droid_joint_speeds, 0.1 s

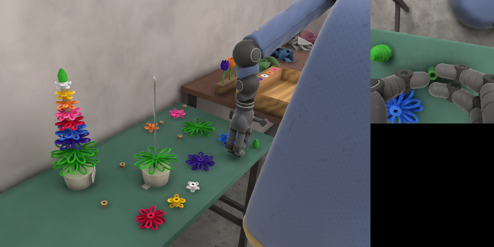R joints 102 45 -125 134 -65 -12 65, 511 -234 13, -1 0 -100, -31 95 0, 3, tips 0 -15 159, 15 14 161, -15 6 158. Torso joints 592. Camera -119 553 674, 67 -56 -49, -63 -78 3

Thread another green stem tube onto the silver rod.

[0.23, 0.04, 0.13, 0.12, -0.16, 0.26, 0.12, 1.00, 0.000, 0.000, 0.000, 0.000, 0.000, 0.000, 0.000, 0.000, 0.000, 0.001]
